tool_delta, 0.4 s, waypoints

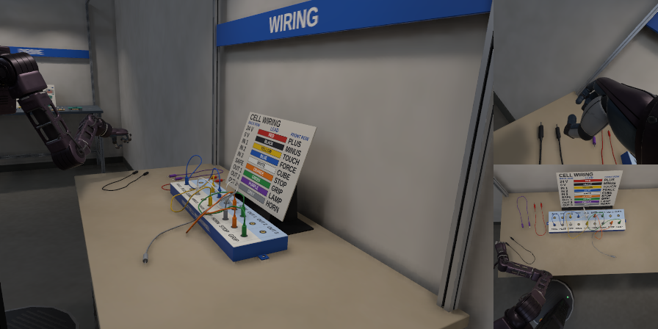R -543 336 1601, 24 90 37, 62 -44 65, 13, tips 14 22 91, 14 57 91, 6 37 62, -8 34 55, -18 32 50. Base. Camera 481, 1 25 97, 100 -3 0

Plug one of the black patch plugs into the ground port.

R475512523502515558500t500500500i500500500m500500499r500500500l500500500 B500500500
